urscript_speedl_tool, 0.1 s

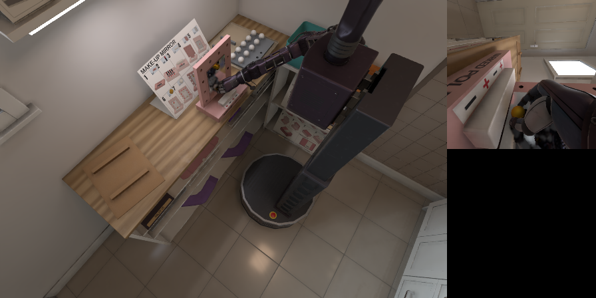R -53 942 791, -69 65 31, -58 -24 -78, 11, tips 14 21 104, 14 54 105, 5 36 56, -8 34 50, -18 34 45. Base. Camera 1817, -3 90 43, 100 4 0

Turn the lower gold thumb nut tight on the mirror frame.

speedl(in_tool([0.002, -0.012, -0.004, -0.39, -0.05, 0.46]), a=5)
rq_move(255)
set_thumb([0.000, -0.054, 0.011])
set_index([-0.006, 0.042, 0.012])
set_middle([0.010, 0.000, 0.014])
set_ring([0.000, 0.000, 0.000])
set_little([0.000, 0.000, 0.000])
set_base([0.000, 0.000, 0.00])
